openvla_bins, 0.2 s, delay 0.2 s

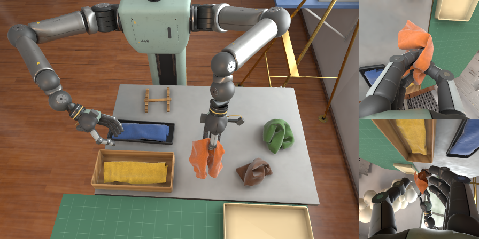R -254 67 1030, 74 57 34, 20 -68 71, 40, tips 0 -29 145, 23 28 147, 0 28 147, -23 28 147. L 115 94 968, -8 80 59, -6 59 -81, 0, tips 0 7 145, 23 7 143, 0 -10 150, -23 8 143. Base. Camera 1870, -4 -54 -84

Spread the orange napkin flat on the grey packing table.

126 124 126 130 147 118 88 128 127 128 128 128 128 128 129 128 128 129 128 116 109 107 126 121 138 0 128 128 128 128 128 128 128 128 128 128 128 128 128 128 128
